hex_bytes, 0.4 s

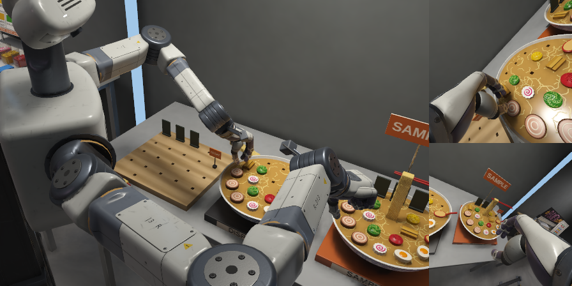R 309 577 614, 18 98 11, 85 -21 49, 35, tips 15 22 125, 24 71 125, 7 71 125, -10 40 66, -22 39 60. L 114 743 1008, 3 100 1, -75 3 -66, 17, tips 15 -30 124, 24 -61 126, 6 -62 125, -10 -40 66, -22 -39 59. Base. Camera 888, 2 56 83, 100 -3 0

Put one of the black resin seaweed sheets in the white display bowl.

800800800800800800A2D80080080080080080080080080080080080080080080037C7D67F8807890769EB880278D7E77F38327F38008327F38017FF7E7800800800800800800
